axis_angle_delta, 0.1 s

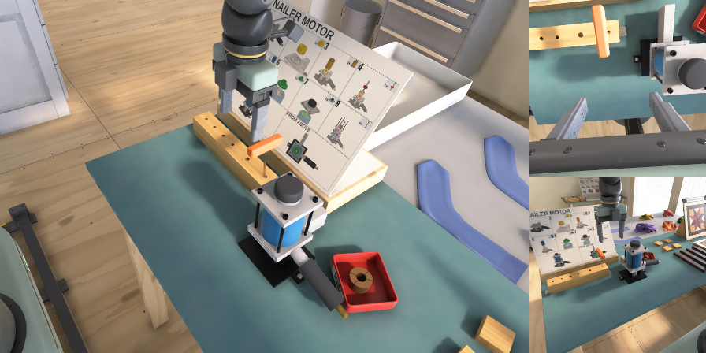R 525 75 1078, 0 0 -100, 0 -100 0, 80. Camera 200 -342 1474, 49 51 -71, 78 -62 9

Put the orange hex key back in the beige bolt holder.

done
